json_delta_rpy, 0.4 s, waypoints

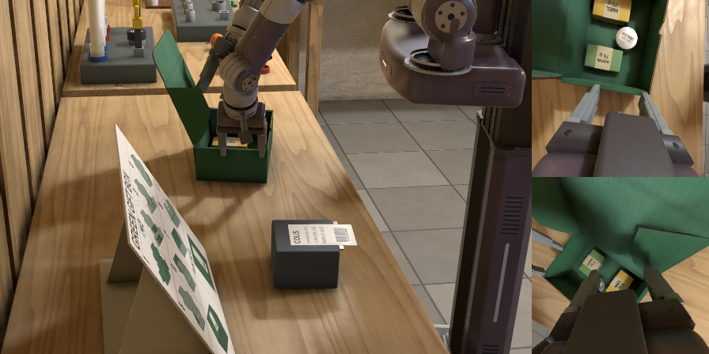R 524 -58 951, 39 39 -83, 71 -71 0, 78. L 443 129 887, 0 -44 -90, -100 0 0, 71. Base. Camera 321 1755 1568, 4 -91 -42, -100 -5 2

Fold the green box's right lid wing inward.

{"right": {"position": {"x": -4.0, "y": -1.1, "z": 0.3}, "rotation": {"roll": -0.3, "pitch": -0.5, "yaw": 0.0}, "grip": 0.84}, "left": {"position": {"x": -2.5, "y": -1.2, "z": -11.3}, "rotation": {"roll": 1.2, "pitch": 0.3, "yaw": -0.4}}, "base": {"forward": 0.1, "left": 0.0, "turn_left": 0.0}}
